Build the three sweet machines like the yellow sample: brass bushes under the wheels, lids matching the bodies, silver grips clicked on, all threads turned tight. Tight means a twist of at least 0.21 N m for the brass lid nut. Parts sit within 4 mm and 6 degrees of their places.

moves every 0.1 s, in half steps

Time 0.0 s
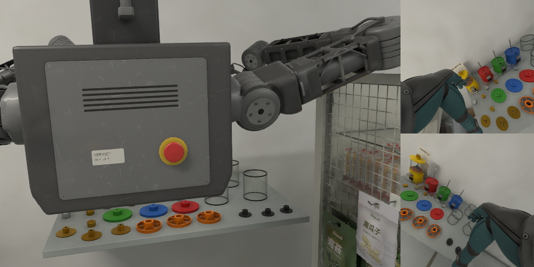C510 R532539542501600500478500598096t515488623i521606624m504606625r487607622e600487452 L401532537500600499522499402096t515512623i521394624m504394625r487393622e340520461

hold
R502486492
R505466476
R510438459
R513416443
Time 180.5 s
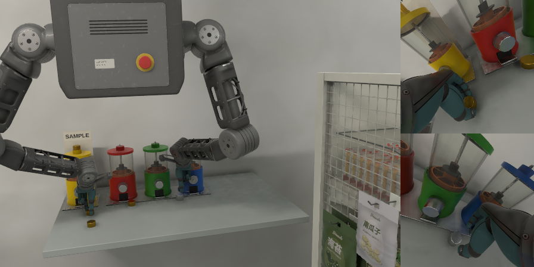C510 R474624622500600500504500600029t515516624i515577625m506544574r490540566e527555525 L384635589500600500546500411028t515477625i524434626m506434626r490460566e338546508

Lt501482496i499505498m500505498r500500497
Lt502478493i499509497m500508496
Lt502480494m500509496r500500497
L500484502i499511497m500510496r500500497
L500456502i498511497
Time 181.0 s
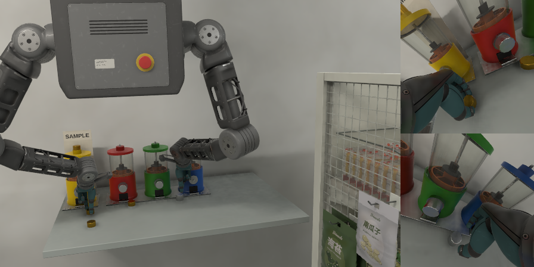C510 R474624622500600500504500600029t515516624i515577625m506544574r490540566e527555525 L384633589500600500546500411025t515473624i524434625m506433625r490460561e338545508

L502424506r500500497e472482500
L507398514e469480508
L515380525r500499497e475484517
L518372533498500500500e485490523
L520372539e496500532
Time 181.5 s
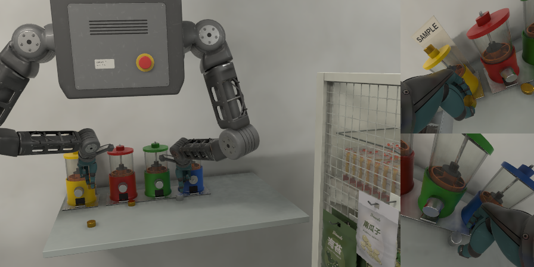C510 R474624622500600500504500600029t515516624i515577625m506544574r490540566e527555525 L387606594500600499546499411025t515473624i524434625m506433625r490459557e332541510

L524374545r500499499e508506542
L531382556e521516559
L538390568e538522576
L544404583r499499499e553526593
L551414593e566520606
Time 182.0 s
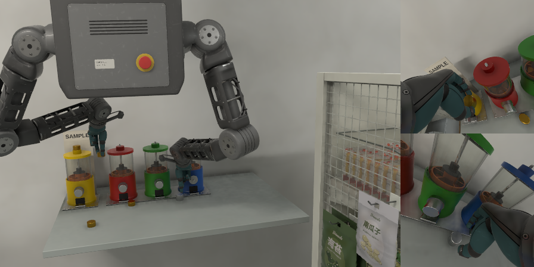C510 R474624622500600500504500600029t515516624i515577625m506544574r490540566e527555525 L396578611500600499546499411025t515473624i524434625m506433625r490457556e338545526

L555434601
L554452603500500502500
L549478591
L538500568
L522512541
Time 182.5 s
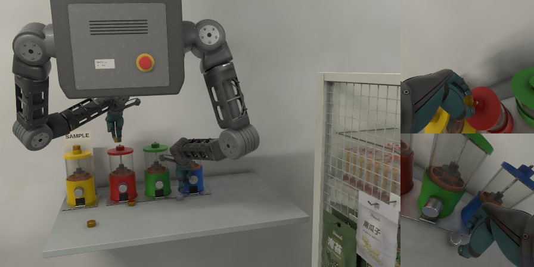C510 R474624622500600500504500600029t515516624i515577625m506544574r490540566e527555525 L408571632499600498546499411025t516473624i524434625m506433625r489457556e355547548

L509508517
hold
L500500500
hold
hold
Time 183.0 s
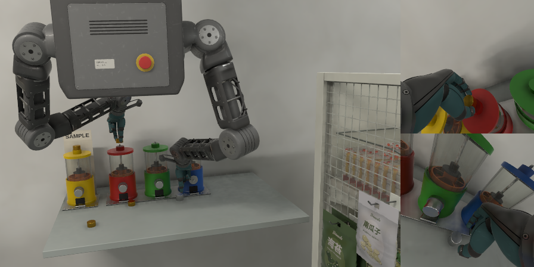C510 R474624622500600500504500600029t515516624i515577625m506544574r490540566e527555525 L409571633499600499546499411025t515473624i524434625m506433625r489457556e357546550

L500502500502500502500
L502504498504500504500
L502506498
L500508498
L498510500
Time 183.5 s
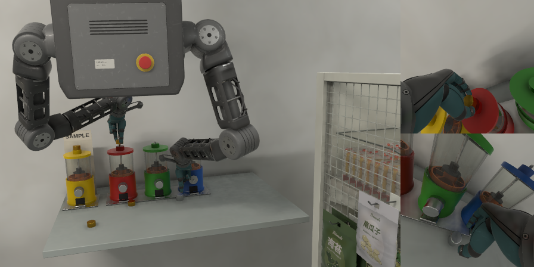C510 R474624622500600500504500600029t515516624i515577625m506544574r490540566e527555525 L409573633497600500546502411025t515473624i524434625m506433625r489457556e357547549

L500512500
L500512500
L500510500
L500506500
L500498500
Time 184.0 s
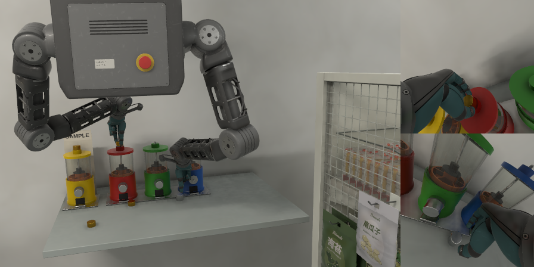C510 R474624622500600500504500600029t515516624i515577625m506544574r490540566e527555525 L409575633497600501546502411024t515474624i524435625m506434625r489457556e357547548

hold
hold
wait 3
R494506500 L500500500498534498500
R488514501t500501500i500499500 L500500500496570496500
R480526501 L498500500498598496500
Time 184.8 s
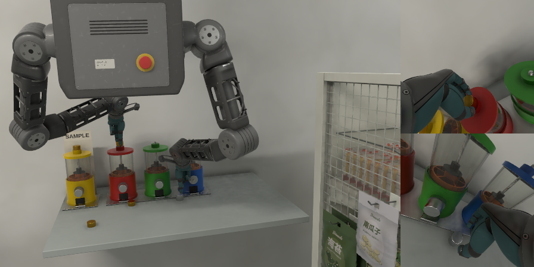C510 R473626622500600500504500600029t515516624i515577625m506544574r490540566e526555526 L409574633499600499525500403025t516473624i524434625m506434625r489457556e351545547

R484534501t500505500i500495500 L500502500500604496500t501485496i499508498m499508497
R492536500i500495500 L500500500500594498500t500495499i500502499m500502499
R498532500t500504500i500495500 L500500500500576498500t499501500i500499500m500499500e441454509
R502520500t500504500i500495500 L500500500500548498500t499503500i500497500m501496500
Ri500495500 L496500502500524498500t499504500i500495500m500495500
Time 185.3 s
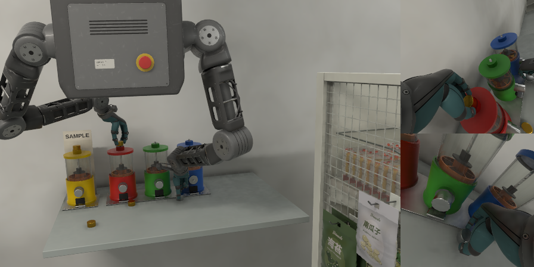C510 R471633622500600500504500600021t515521624i515571626m506544574r490540566e522556527 L409574633500600500456500410029t516476624i524433625m506432625r489457556e334535547

Rt500504500i500495500 L481500509500510500500t499506500i500492500m500493500r500502504
Rt500504500i500494500 L465500514t499504500i500494500r501503506
R500500500t500503500i500496499 L452502497i500497500r501502508
Rt501510498i501489497m500500498r500501498 L457502476500498500500
Rt501518495i502483494m500500497r500500497 L502504472498494500500r500500504
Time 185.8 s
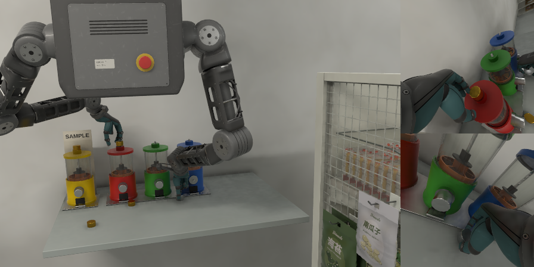C510 R471633623500600500504500600017t515523625i515567625m506544574r490540565e522556527 L401575633500600500452500412040t515481624i524425625m506425625r490460564e329532544

Rt502520494i503481494m500500497r500500497 L553502481500490500500
Rt502521494i503480494m500500497r500500497 L580502468500490498500
Rm500500497r500500497 L579502452498490498500i502505500
Rm500500497 L554502503498490500500
Rm500500497r500501497 L532500568500488500500i500501500m500508499
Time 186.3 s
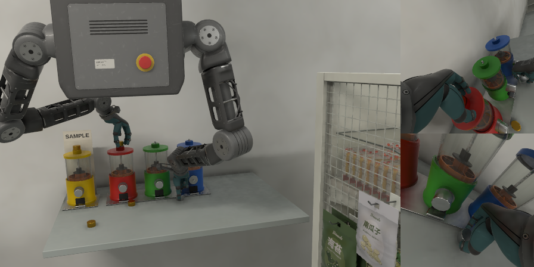C510 R471633622500600500504500600016t515524624i515567625m506544569r490540560e522556527 L414575627500600499460499408041t515481624i524426626m506423625r490460566e337538545

L494496570500488500500
Rm500500497r500501497 L459498526500488500500m500501500
L439502513500488500500
Rm500500497r500501498 L438502527502488502500t494499500m500499500
L444496491502490500500t493496500
